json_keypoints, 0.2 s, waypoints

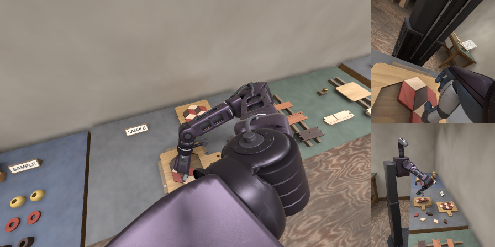R 213 -140 87, 0 0 -100, -64 77 0, 31, tips 13 9 91, 13 70 92, 5 37 62, -9 34 55, -19 34 49. Base. Head -40 57. Camera 103 -47 704, 41 -34 -84, -64 -77 0
{"arm": {"points": [213.2, -139.5, 207.3, 229.7, -159.4, 87.3, 197.1, -120.0, 87.2], "thumb": [12.9, 9.4, 90.8], "index": [12.8, 69.8, 91.8], "middle": [5.3, 36.7, 62.0], "ring": [-8.5, 33.9, 55.3], "little": [-18.6, 33.7, 49.0]}, "base": [0.0, 0.0, 0.000], "head": [-0.698, 1.002]}

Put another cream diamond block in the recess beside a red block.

{"arm": {"points": [213.5, -139.0, 207.5, 229.6, -159.0, 87.5, 197.0, -119.5, 87.5], "thumb": [13.1, 9.2, 90.4], "index": [12.8, 70.0, 91.8], "middle": [5.3, 36.2, 61.5], "ring": [-8.6, 34.1, 54.8], "little": [-18.0, 32.6, 49.7]}, "base": [0.6, 0.6, 0.001], "head": [-0.697, 1.001]}
